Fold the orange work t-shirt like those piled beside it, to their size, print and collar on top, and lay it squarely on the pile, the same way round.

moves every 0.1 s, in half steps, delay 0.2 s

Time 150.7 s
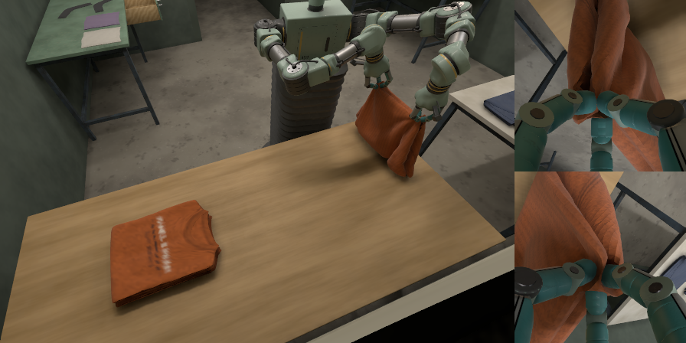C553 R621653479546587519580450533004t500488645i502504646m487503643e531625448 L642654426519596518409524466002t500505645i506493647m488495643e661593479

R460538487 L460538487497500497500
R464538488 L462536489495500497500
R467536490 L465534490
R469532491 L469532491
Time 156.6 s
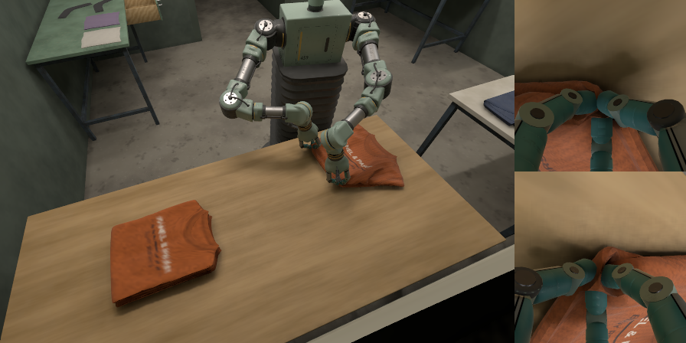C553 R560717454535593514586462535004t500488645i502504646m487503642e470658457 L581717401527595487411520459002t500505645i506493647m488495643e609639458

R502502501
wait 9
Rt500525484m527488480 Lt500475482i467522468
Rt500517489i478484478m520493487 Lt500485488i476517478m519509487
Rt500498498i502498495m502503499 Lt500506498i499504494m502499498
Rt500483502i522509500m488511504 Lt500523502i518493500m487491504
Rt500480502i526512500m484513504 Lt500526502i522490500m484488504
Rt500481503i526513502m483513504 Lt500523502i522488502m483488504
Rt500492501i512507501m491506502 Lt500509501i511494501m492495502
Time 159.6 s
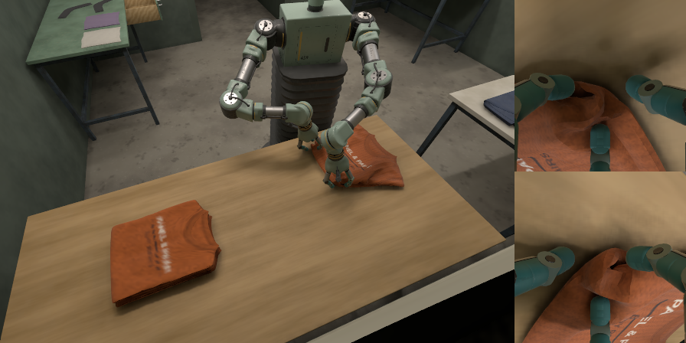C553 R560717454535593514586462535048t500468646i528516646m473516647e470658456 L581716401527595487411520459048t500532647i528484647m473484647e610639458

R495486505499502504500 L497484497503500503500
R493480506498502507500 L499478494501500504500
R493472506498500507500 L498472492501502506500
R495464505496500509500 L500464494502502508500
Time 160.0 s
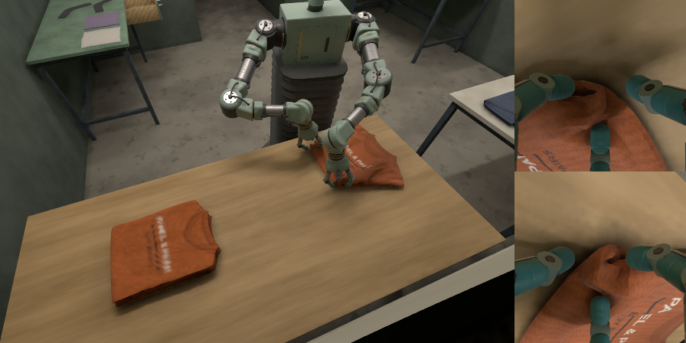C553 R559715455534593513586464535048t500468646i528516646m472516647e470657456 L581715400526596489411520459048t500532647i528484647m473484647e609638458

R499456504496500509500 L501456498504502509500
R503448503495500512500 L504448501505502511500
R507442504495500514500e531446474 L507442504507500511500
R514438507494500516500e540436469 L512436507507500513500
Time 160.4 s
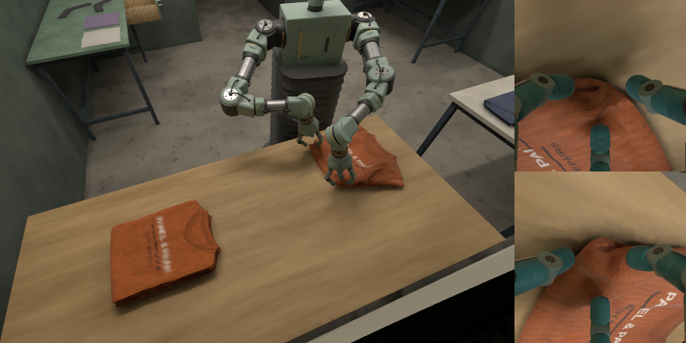C553 R558709455529595511588469535048t500468646i528516646m472516647e471653454 L580709399522597490410517460048t500532647i527484647m473484647e610635458

R519434510494500516500 L519434510507500513500
R526434514494500516500 L526432512507502513500
R531436515494500516500 L533436515507502513500
R535442516495500514500 L534442514505502511500
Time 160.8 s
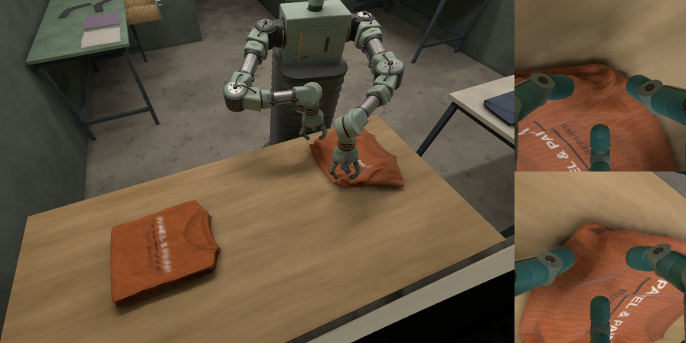C553 R560699456522597508590477536048t500468646i528516646m472516647e476644450 L582699400516598493409512461048t500532647i527484647m473484647e615629458

R535452516495500512500 L535452516504500509500
R528468514 L526468512504500507500
L516482508
hold
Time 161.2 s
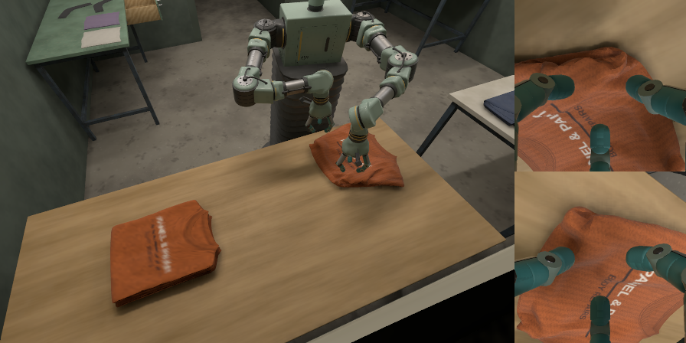C553 R565690458515599505592484537048t500468646i528516646m472516647e486635446 L587690402510599496408508462048t500532647i527484647m473484647e624623458

hold
hold
R513500509500494500500 L513500503500494500500
R525500518498488500500 L528502503499490502500
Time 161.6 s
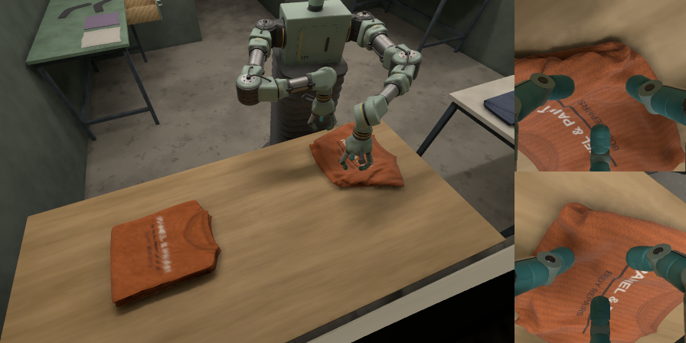C553 R566689458514599505592486537048t500468646i528516646m472516647e489633445 L588689402509600497408507462048t500532647i527484647m473484647e627622459

R540502527499484502500 L544502503499484502500
R550502533497480503500 L554502503499482504500
R555504538496478501500 L561504503499478504500e548514511
R558504541496476501500 L565504504499478504500
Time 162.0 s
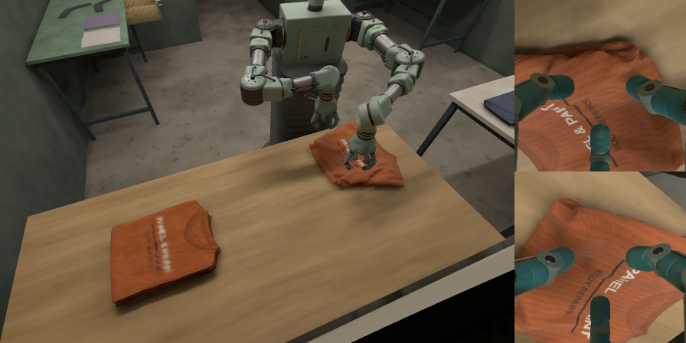C553 R570689461513599505590486542048t500468646i528516646m472516647e493633445 L593689402508600497410506457048t500532647i527484647m473484647e630622459

R563506544496474501500 L569506505499474504500
R566508547494472501500 L575508504499474504500
R568510549494470501500 L578510505501472504500
R570512550494468501500 L580512505501470504500
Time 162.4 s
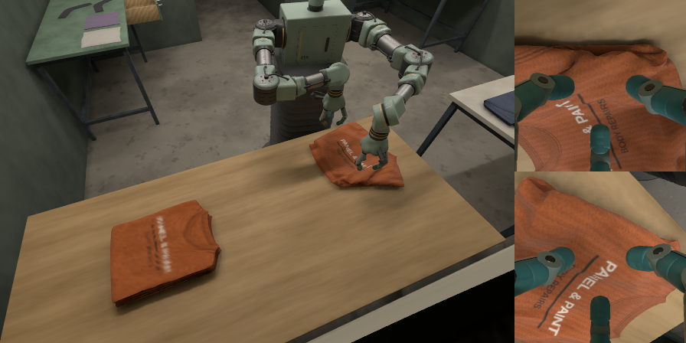C553 R579690467511599505583488554048t500468646i528516646m472516647e504632444 L603689403506600498416504446048t500532647i527484647m473484647e638623461

R570512550496468501500 L580512505501470504500
R571514552496466501500 L581514504499470504500
R571514552496466501500 L581514502499470504500
R569516553497466503500 L581516502499468502500
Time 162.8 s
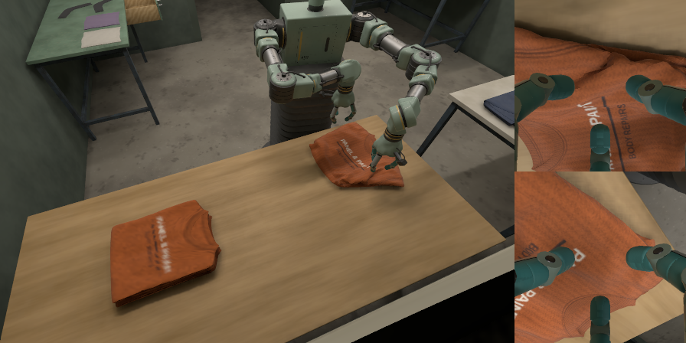C553 R590691474509599504573491568048t500468646i528516646m472516647e519632445 L615691403504600499425502434048t500532647i527484647m473484647e646625464

R566520551497466503500 L577520503500468502500
R564524550497466503500 L575526504500470502500
R562530548498468500500 L573530504500470502500
R557536547498468500500 L569534503500472502500
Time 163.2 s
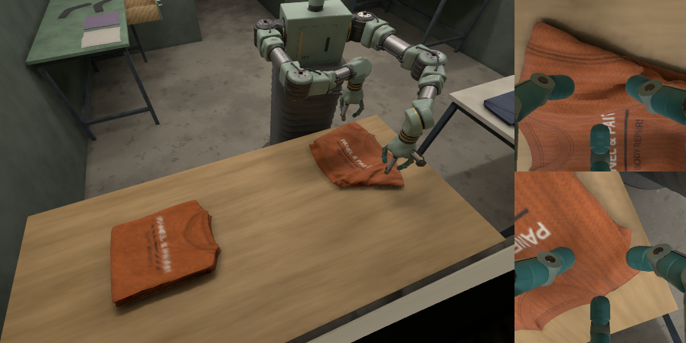C553 R601694482507600504559493580048t500468646i528516646m472516647e533631449 L628694403502600499438501422048t500532647i527484647m473484647e653627468

R554540544498470500500 L565538502500472502500
R550542541498472500500 L561542503500474502500
R547540538498474500500 L556540502500476502500
R540540535498476500500 L550540504500478500500
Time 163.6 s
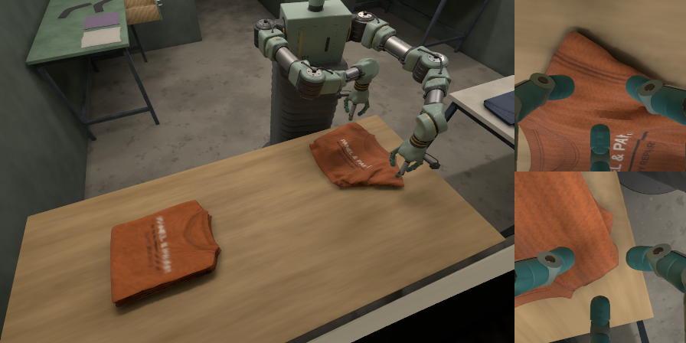C553 R611699489505600504545494589048t500468646i528516646m472516647e545633454 L639699403501600500450500413048t500532647i527484647m473484647e657630470

R535538532498478500500 L544536501500480500500
R530534528500482500500 L535532501500484500500
R519522520500488500500 L525524502500488500500
hold
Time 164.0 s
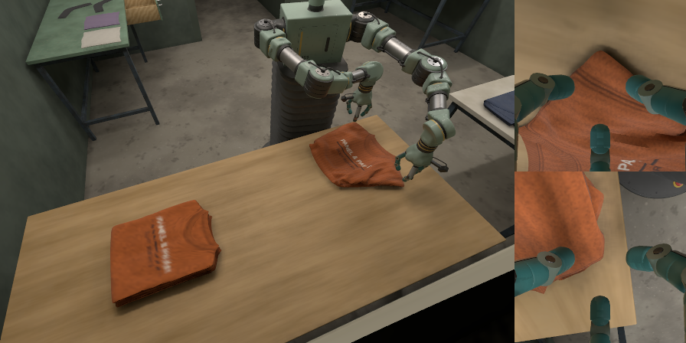C553 R617705494504600504533495594048t500468646i528516646m472516647e553636459 L647705403500600500461500408048t500532647i527484647m473484647e659634472

hold
R500502502
hold
hold
R498506499 L496504501
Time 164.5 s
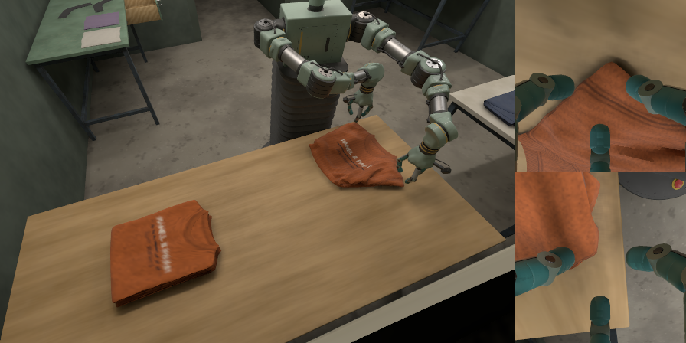C553 R619707496504600504529495596048t500468646i528516646m472516647e556638461 L650708403500600500465500406048t500532647i527484647m473484647e659636472

R497512497 L494508501
R496522493498500500500 L494516500
R495530489 L491524498
R495536487497500503500 L491530496498502500500
R494542485497500503500 L491534496
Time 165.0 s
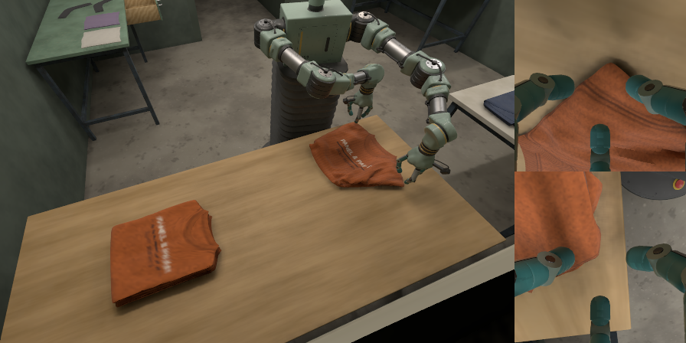C553 R619709496504600504529495596048t500468646i528516646m472516647e556639461 L649709403500600500465500406048t500532647i527484647m473484647e659637472

R494542485497500503500 L491534496
R494540485496498501500 L491534496
R495534487496498501500 L493528496
R496526491 L493520498
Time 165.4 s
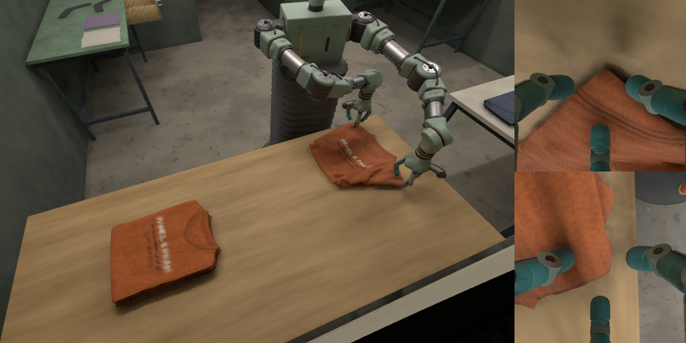C553 R619715493502600502529497596048t500468646i528516646m472516647e556642462 L648714402500600500464500407048t500532647i527484647m473484647e657640471

R497516495 L496512501
hold
hold
Rt500499501
